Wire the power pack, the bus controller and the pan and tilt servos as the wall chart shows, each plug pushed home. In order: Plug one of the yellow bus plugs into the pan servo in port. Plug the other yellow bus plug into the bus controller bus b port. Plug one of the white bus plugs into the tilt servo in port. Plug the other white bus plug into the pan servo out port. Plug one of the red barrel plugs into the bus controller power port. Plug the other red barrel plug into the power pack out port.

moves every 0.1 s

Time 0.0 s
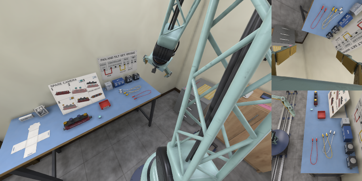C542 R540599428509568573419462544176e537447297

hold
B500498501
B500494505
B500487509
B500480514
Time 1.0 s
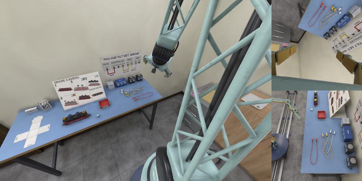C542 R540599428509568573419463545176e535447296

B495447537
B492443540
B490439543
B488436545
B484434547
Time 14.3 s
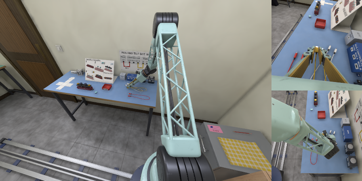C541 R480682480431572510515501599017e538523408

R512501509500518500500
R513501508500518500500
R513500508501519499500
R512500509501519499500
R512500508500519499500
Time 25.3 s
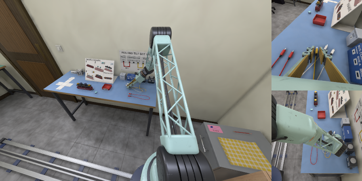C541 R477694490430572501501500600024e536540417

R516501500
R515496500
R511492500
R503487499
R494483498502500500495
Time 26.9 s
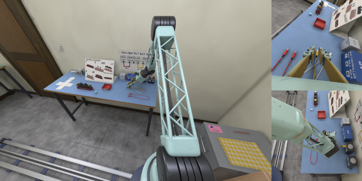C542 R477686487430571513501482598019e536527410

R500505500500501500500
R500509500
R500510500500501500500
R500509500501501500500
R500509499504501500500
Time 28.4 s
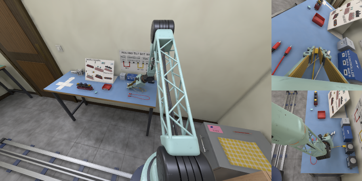C541 R477693489430565530503462592019e537532413

R503501505482500500500
R503501506482500500497
R502502506482500500500
R501503504485500501500
hold
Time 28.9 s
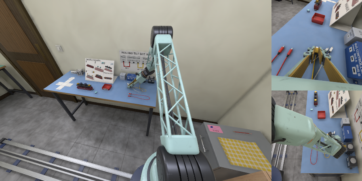C542 R479694492430572503503498600017e538540417

R500501500499501500500
hold
R500500500500500500491
R500500500500500500492
R500500500500500500492
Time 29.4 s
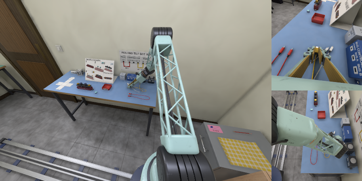C542 R479695492430572503503499600016e538541417

R500500500
hold
hold
hold
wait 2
R500490500
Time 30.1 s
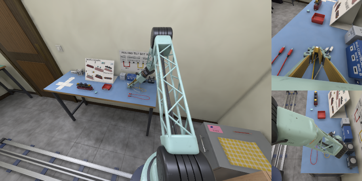C542 R479695492430572503503499600016e538541417

R500480500500501500500
R501472501500505500500
R502472503500509500500
R503482504500513500500
R504494505500516500500
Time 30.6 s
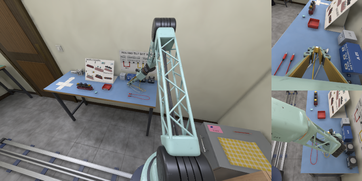C541 R479683493431572510514499599016e538528411

R504501505500517500500
R504500505500518500500
R504500505500519499500
R504500505500519499500
R504500505500518499500
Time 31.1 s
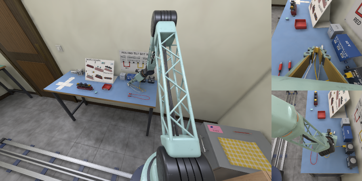C541 R482683496439571534549500587016e535521407

R504501505500518499500
R505500505500519499500
R504500505500519499500
R504501505500519498500
R504500506500519498500
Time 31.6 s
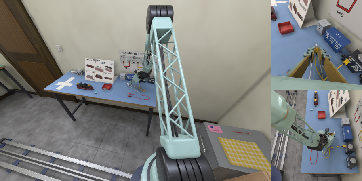C542 R484683499454571553576501566016e527516403

R504500506500519499500
R504500506500519499500
R503500505501519498500
R504499505501519498500
R504500505501519498500
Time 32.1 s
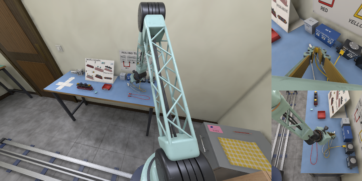C541 R487683502474572565593501536016e517514400

R504500506500519499500
R503500506500519499500
R503500506501518498500
R503500505501518498500
R503500504500519498500
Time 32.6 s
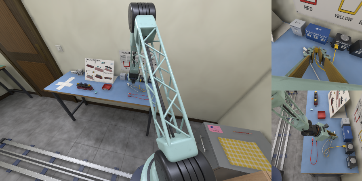C542 R489683504496572570600502504016e505515398

R504501508500518498500
R505502514501516498500
R505503517501511499500
R503503516501505499500
R502503514
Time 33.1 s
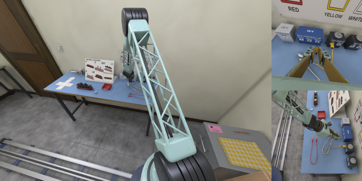C541 R492684510513572568598500481016e497520400

R501501509
R500500504
hold
R500500501500500500500
hold
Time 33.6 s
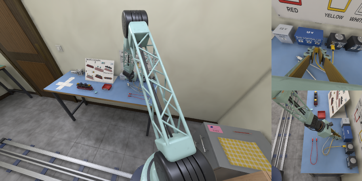C542 R492685513513571569598500481016e497521401

hold
hold
hold
hold
R501500507
R502500513
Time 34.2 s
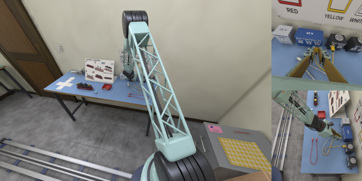C541 R492685515513572569598500481016e498522401

R502501514
R502500510
R502500508
R502499509
R502499510
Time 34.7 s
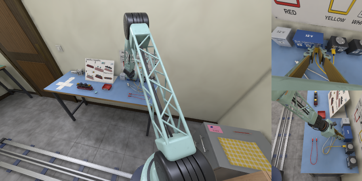C541 R493685520513573568598500481016e499524403

R502499512
hold
hold
R501499508
hold
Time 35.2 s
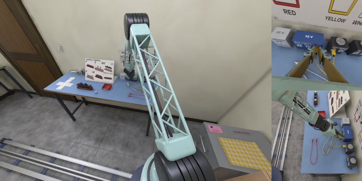C541 R493685521514573567598500481016e500524403

hold
hold
R502499508
R501499506
R500499502
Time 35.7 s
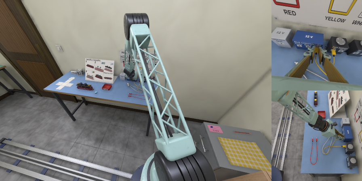C541 R493685520512571569598501482016e499524403

R500499500
R500499499
hold
hold
hold
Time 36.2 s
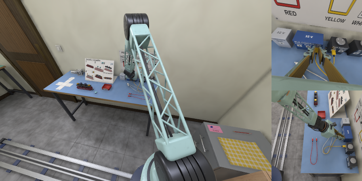C542 R493685520513571569598500481016e499525403

hold
R500499499
hold
hold
hold
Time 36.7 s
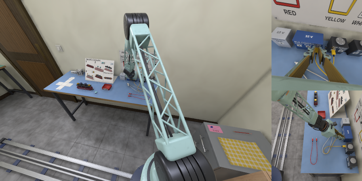C542 R493685520514572568598500481016e499524403

R500499500501500500510
R500499500501500500507
R500499500
R500500500500500500500
R500501499
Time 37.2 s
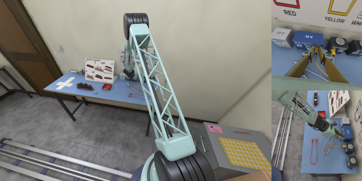C542 R493685520514571569598500480023e499524403

R499500498
R499499498
R500500499
hold
R500501500500500500477
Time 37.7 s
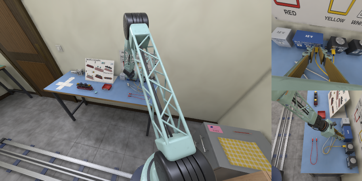C542 R493685520514571569598500481023e499524403

R500500500
hold
hold
hold
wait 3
R500500502
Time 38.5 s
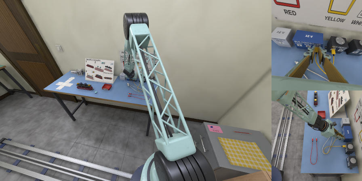C542 R493685520514572569598500480015e499524403

R501500505
R501500508
R502500509
hold
R502500509
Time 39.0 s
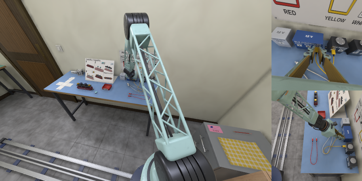C541 R493685520513572568598500481015e499524403

hold
hold
R500500505
R500500501
R500500500
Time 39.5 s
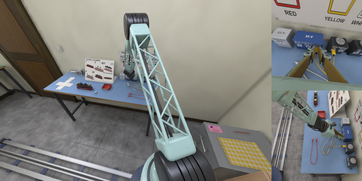C542 R493685520513571569598500481016e499524403

R500500499
R500500499
hold
hold
hold
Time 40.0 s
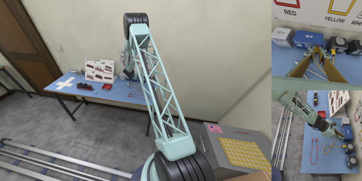C542 R493685520514572568598499480015e499524403

hold
R500501501
R501500503
hold
R500500502501500501511
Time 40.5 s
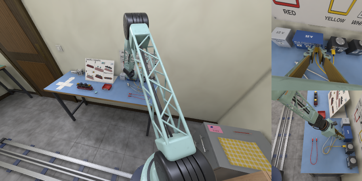C541 R493685520514572567598500480015e499524403

R500501501
R500500500
R499500499
hold
hold
hold
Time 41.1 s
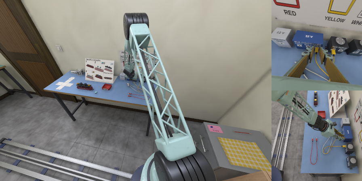C542 R493685520513571569598500480027e499524403

hold
hold
R499491496
R498483492500499500500
R495481488500494499500
R492488487499489498500
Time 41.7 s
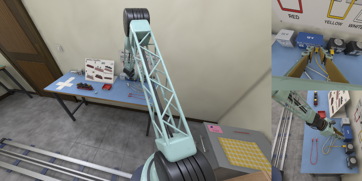C541 R492679517511571570599500484027e500519399

R491494487499485497500
R490498488500483497500
R490502489500482497500
R489502489500482498500
R489502489500482498500
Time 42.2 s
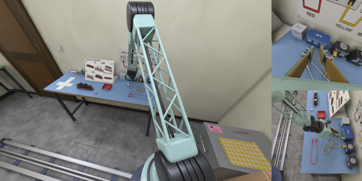C541 R486678510495570571599493514027e504514397

R489502488500482498500
R489501489500482498500
R489502489500481498500
R489501489500481499500
R490501489501481499500
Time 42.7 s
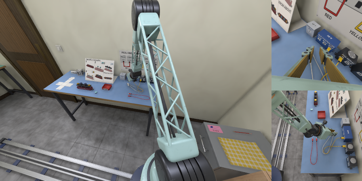C542 R480679504476571567588487545027e511512398

R490501488501481499500
R489503488501481499500
R489507490501483499500
R490511493501486500492
R492514498500491501500
